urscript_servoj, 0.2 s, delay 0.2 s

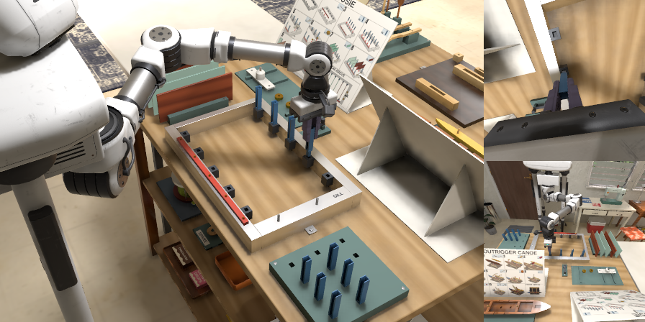R joints -50 101 94 89 79 86 53, 799 56 120, 0 0 -100, -100 1 0, 13. Torso joints 617. Base. Camera 87 -824 992, 38 66 -65, 86 -50 0
servoj([-0.8754, 1.7586, 1.6455, 1.5499, 1.3819, 1.5035, 0.9173])
rq_move(224)
set_torso([0.617])
set_base([0.000, 0.000, 0.0000])

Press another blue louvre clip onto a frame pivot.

servoj([-0.8749, 1.7463, 1.6570, 1.5529, 1.3941, 1.4912, 0.9150])
rq_move(254)
